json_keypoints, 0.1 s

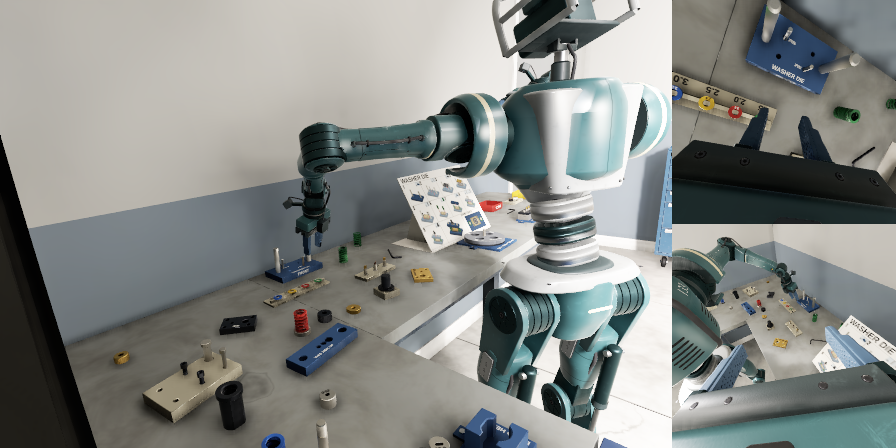R 358 -106 467, -5 90 -44, 99 11 11, 110. L 398 527 114, 36 5 -93, 62 -76 20, 43. Base. Camera -705 691 461, 95 -21 -24, -23 -97 -8
{"right": {"points": [364.0, -213.2, 519.4, 294.1, -112.6, 459.1, 422.5, -98.5, 474.0]}, "left": {"points": [355.4, 520.8, 226.4, 417.9, 502.7, 120.7, 378.7, 550.8, 108.3]}, "base": [0.0, 0.0, 0.000]}

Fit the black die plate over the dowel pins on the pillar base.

{"right": {"points": [364.1, -213.1, 519.3, 294.2, -112.6, 459.1, 422.6, -98.5, 473.9]}, "left": {"points": [328.0, 557.2, 221.7, 397.5, 531.4, 116.7, 332.5, 594.4, 98.7]}}
